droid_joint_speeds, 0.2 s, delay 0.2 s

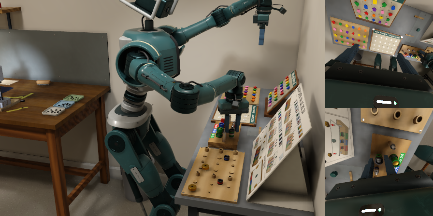R joints 78 45 -84 112 -99 90 -45, 417 -168 55, 0 0 -100, -93 -36 0, 30. L joints 114 36 -83 74 -76 115 -137, 501 226 343, 0 0 -100, 0 -100 0, 110. Torso joints 393. Base. Camera 500 -1527 655, -25 90 -36, 97 26 -1

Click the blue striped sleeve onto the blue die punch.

[0.19, 0.01, 0.15, 0.04, 0.24, 0.21, 0.02, 0.73, 0.00, 0.00, 0.00, 0.00, 0.00, 0.00, 0.00, 0.00, 0.000, 0.000, 0.000, 0.00]
